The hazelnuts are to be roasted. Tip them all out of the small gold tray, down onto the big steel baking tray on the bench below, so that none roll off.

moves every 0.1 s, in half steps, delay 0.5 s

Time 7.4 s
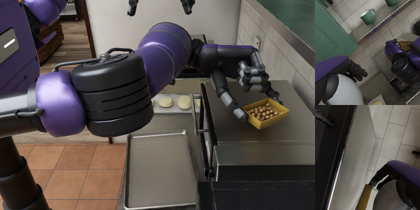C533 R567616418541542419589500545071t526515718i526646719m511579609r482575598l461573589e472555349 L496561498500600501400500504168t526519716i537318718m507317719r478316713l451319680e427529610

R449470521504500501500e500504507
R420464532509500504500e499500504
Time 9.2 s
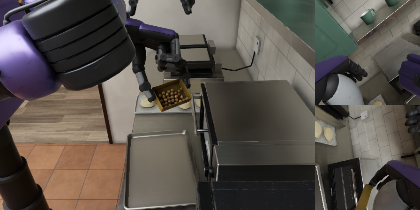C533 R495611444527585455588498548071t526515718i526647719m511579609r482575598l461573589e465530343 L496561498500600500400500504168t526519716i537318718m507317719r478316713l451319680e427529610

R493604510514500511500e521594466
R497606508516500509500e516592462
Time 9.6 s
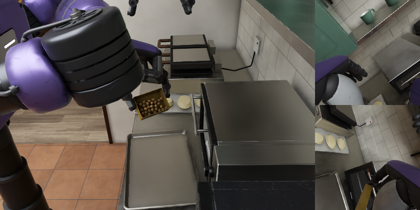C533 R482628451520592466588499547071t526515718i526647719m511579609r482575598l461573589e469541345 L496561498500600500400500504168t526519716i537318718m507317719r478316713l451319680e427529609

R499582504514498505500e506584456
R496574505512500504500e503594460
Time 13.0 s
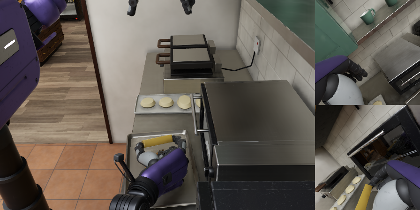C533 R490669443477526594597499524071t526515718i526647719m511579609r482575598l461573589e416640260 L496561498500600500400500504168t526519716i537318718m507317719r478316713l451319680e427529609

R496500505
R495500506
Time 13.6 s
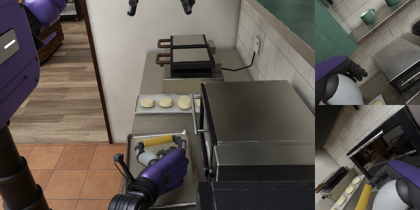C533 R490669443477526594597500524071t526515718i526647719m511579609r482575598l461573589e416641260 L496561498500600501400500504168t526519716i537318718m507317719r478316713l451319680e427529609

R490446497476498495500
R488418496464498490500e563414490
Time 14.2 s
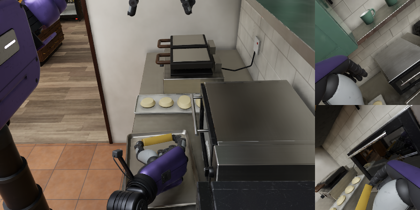C533 R489665443478533592597500523071t526515718i526647719m511579609r482575599l461573589e417638259 L496561498500600501400500504168t526519716i537318718m507317719r478316713l451319680e428529609

R484418501463490489500
R484420501462492491500
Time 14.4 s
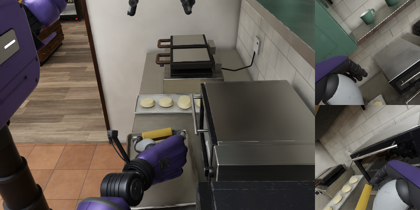C533 R489656441481548586597500522071t526515718i526647719m511579609r482575599l461573589e422631258 L496561498500600501400500504168t526519716i537318718m507317719r478316713l451319680e428529609

R487420500462494491500
R493420500462492491500e571412565
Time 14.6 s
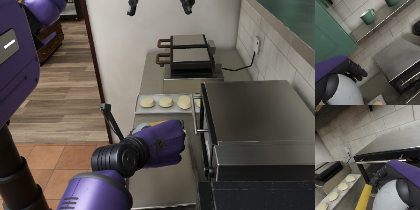C533 R487649440482558579597500522071t526515718i526647719m511579609r482575598l461573589e426628259 L496561498500600501400500504168t526519716i537318718m507317719r478316713l451319680e428529609

R501418498460492490500e567418574
R511420496459492491500e562400577
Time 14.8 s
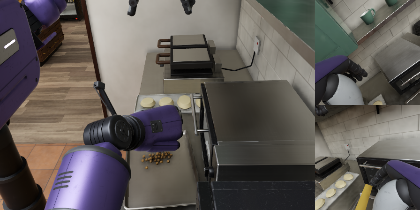C533 R486639439483571568597499524071t526515718i526647719m511579609r482575598l461573589e438612263 L496561498500600501400500504168t526519716i537318718m507317719r478316713l451319680e428529609

R526420495456492489500e555384577
R540426493454492488500e543378578
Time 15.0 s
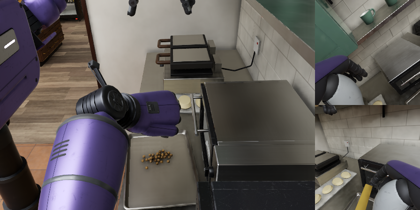C533 R485633438485578561597499525071t526515718i526647719m511579609r482575598l461573589e443606266 L496561498500600501400500504168t526519716i537318718m507317719r478316713l451319680e428529609

R560440491451494485500e535388582 Le512500494
R576454490451494482500
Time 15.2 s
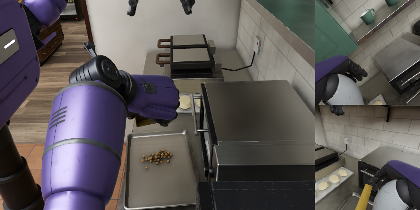C533 R486623437488588546596499527071t526515718i526647719m511579609r482575599l461573589e454591276 L496561498500600501400500504168t526519716i537318718m507317719r478316713l451319680e428529609

R583480490451494482500
R592488492451496478500
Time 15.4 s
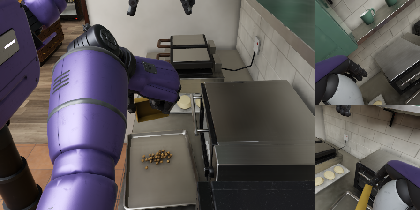C533 R489616435491595531596500529071t526515718i526647719m511579609r482575599l461573589e460578284 L496561498500600501400500504168t526519716i537318718m507317719r478316713l451319680e428529609

R592496492453496476500
R589500492453494476500
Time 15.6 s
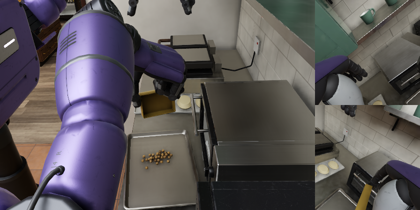C533 R496609432495599513595500531071t526515718i526647719m511579609r482575598l461573589e463564293 L496560498500600501400500504168t526519716i537318718m507317719r478316713l451319680e427528610

R589502492454492475500
R590504491453492472500
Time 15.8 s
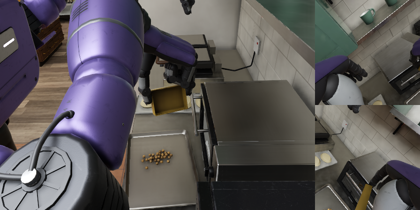C533 R506607430500600494594502533071t526515718i526647719m511579609r482575598l461573589e466554303 L496561498500600501400500504168t526519716i537318718m507317719r478316713l451319680e427528610

R590506491455492470500e505492579
R588506490456490472500
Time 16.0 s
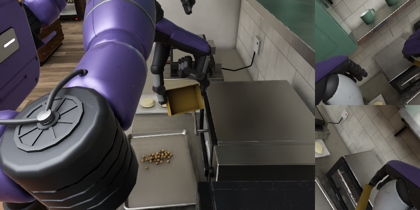C533 R517606428506597475594503535071t526515718i526647719m511579609r482575599l461573589e467547313 L496561498500600501400500504168t526519716i537318718m507317719r478316713l451319680e427528610

R588510487455490473500
R589514485456490472500
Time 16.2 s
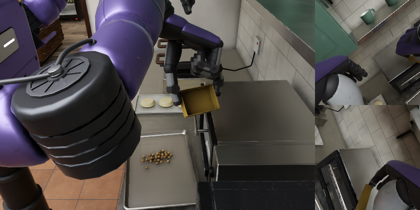C533 R528606425513590458593504537071t526515718i526647719m511579609r482575599l461573589e468541323 L496561498500600501400500504168t526519716i537318718m507317719r478316713l451319680e427528610

R580532488461488472500e513554553
R568544489468488476500e522598527
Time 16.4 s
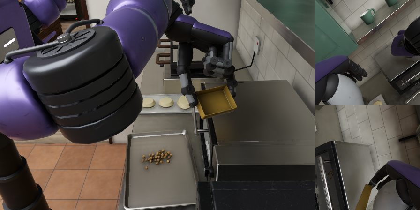C533 R539606423521579443592503538071t526515718i526647719m511579609r482575599l461573589e468538333 L496561498500600501400500504168t526519716i537318718m507317719r478316713l451319680e427528609

R546552492482490484500e522608507
R526548492e517596491
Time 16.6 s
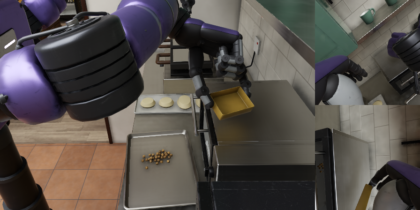C533 R550607421528566430592503540071t526515718i526647719m511579609r482575599l461573589e468537342 L496561498500600501400500504168t526519716i537318718m507317719r478316713l451319680e427529609

R508538496e514586485
R501528498e510574490
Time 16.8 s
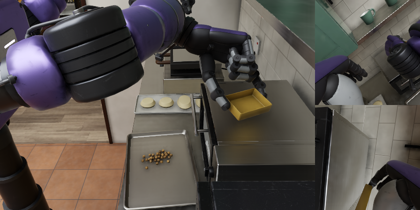C533 R559608419534551421591503541071t526515718i526647719m511579609r482575599l461573589e468540349 L496561498500600501400500504168t526519716i537318718m507317719r478316713l451319680e427529609

R500522500e505552496
R498516499t500507500i501493500r500501499e502528504
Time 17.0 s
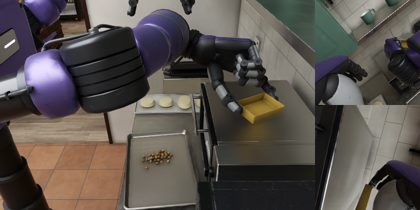C533 R566614418538543418590502543071t526515718i526647719m511579609r482575599l461573589e470550351 L497561498500600500400500504168t526519716i537318718m507317719r478316713l451319680e427529610

R497508500t500502500i500498500r500500499e500518503
R497500500t500499500i500501500r500499500l500500501
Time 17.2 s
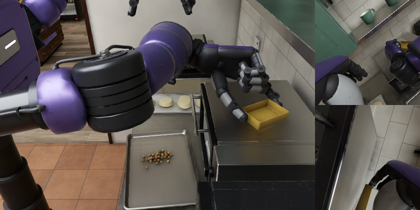C533 R567618418539542418590501544071t526515718i526647719m511579609r482575599l461573589e472558350 L496561498500600501400500504168t526519716i537318718m507317719r478316713l451319680e427529610

R497496500t500498500i500502500r500499500l500500501
Rt500497500i500503500l501500500
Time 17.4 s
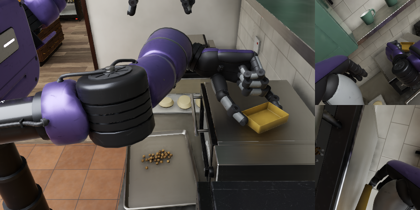C533 R568620418540542419589500545071t526515718i526647719m511579609r482575599l461573589e472562348 L496561498500600500400500504168t526519716i537318718m507317719r478316713l451319680e427528610

Rt500496500i500504500r500501500l501500500
Rt500497500i500504500m500499502r500500502l501499501
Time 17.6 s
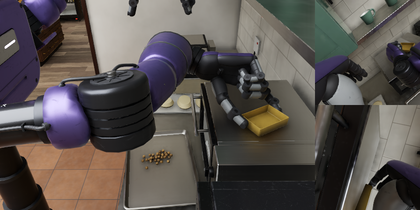C533 R568622418541542419589500545072t526515718i527647719m511579609r482575598l461573589e472563348 L496561498500600501400500504168t526519716i537318718m507317719r478316713l451319680e427529609

Rt500499500m500499510r500498507l501496505
Rm500496513l501498504
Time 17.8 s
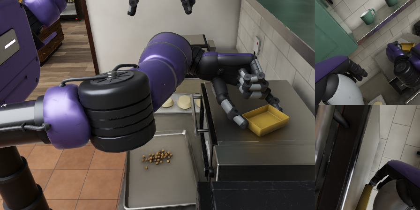C533 R568621418541542419589500545074t526514718i526648719m511579609r483574599l461573589e472563348 L496561498500600500400500504168t526519716i537318718m507317719r478316713l451319680e427529610

R496496499m500498513r500495507l501498509
Rm500500510r501496506l501499507
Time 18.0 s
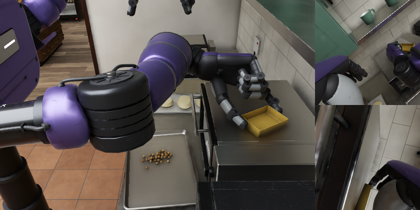C533 R568622418541542419589500545077t526512718i526651719m511579609r483574599l461573589e472563348 L496561498500600501400500504168t526519716i537318718m507317719r478316713l451319680e427529610

Rr500497506l501499504
Rm500501504l501500503
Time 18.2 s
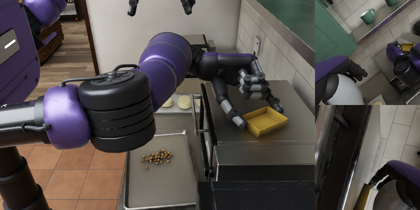C533 R568622418541542419589500545079t526510718i526653719m511578613r483573601l461571591e472563348 L496561498500600501400500504168t526519716i537318718m507317719r478316713l451319680e427529610

Rr499501503l501500503
Rt501499500i500501500r500501502
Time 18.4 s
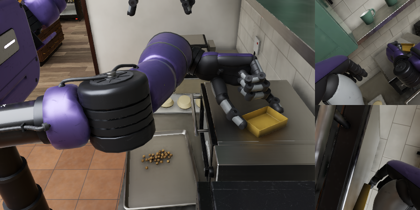C533 R568622418541542419589500545077t526510718i526653719m511575623r483571606l462570595e472563348 L496561498500600501400500504168t526519716i537318718m507317719r478316713l451319680e427529610

R496492502t501491500i500510500r500501502l500500503
R495484504t500486500i500515500r500501502
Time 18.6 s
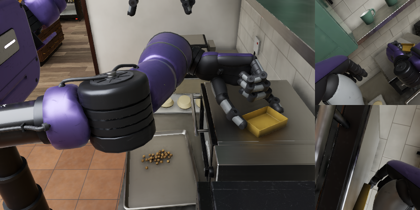C533 R568622418541542419589500545078t526510718i526653719m511576628r483568610l462569600e472563348 L496561498500600501400500504168t526519716i537318718m507317719r478316713l451319680e427529610

R486470512r500501502
R476456522
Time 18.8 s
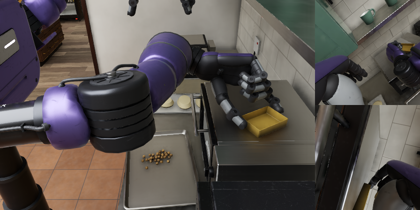C533 R568621418541542419589500545078t526510718i526653719m511576630r483568612l463569602e472563348 L496561498500600501400500504168t526519716i537318718m507317719r478316713l451319680e427529610

R463448532
R449446537e496488532
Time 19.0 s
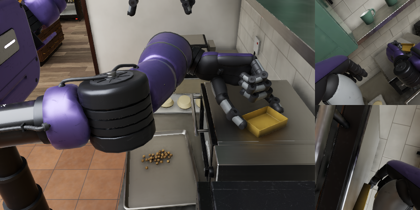C533 R568621418541542419589500545082t526508718i526656720m511576630r483569614l463569603e472562348 L496561498500600501400500504168t526519716i537318718m507317719r478316713l451319680e427529610

R444448537e496492532
R443450535e495490536
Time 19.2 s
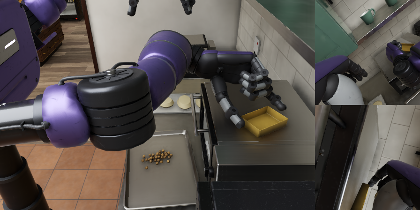C533 R567618419541542419589500545098t526498718i526667720m511576630r483570615l462569605e472561349 L496561498500600501400500504168t526519716i537318718m507317719r478316713l451319680e427529610

R451456531e495492536
R465470523
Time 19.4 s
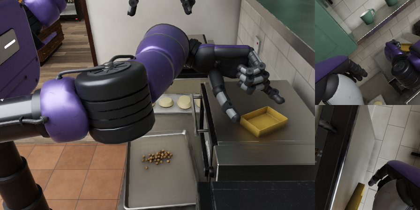C533 R564613422542542419589499546100t526496718i526668719m511576630r483570616l462569605e472557350 L496561498500600501400500504168t526519716i537318718m507317719r478316713l451319680e427529610

R480484513
hold
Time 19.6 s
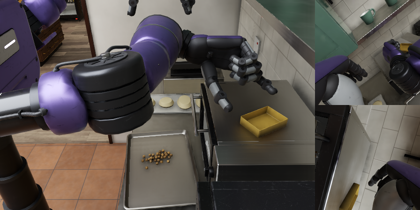C533 R558607426542543420589499546100t526496718i526668719m511576630r483570616l462569605e471555353 L496561498500600501400500504168t526519716i537318718m507317719r478316713l451319680e427529610

R497498500
hold
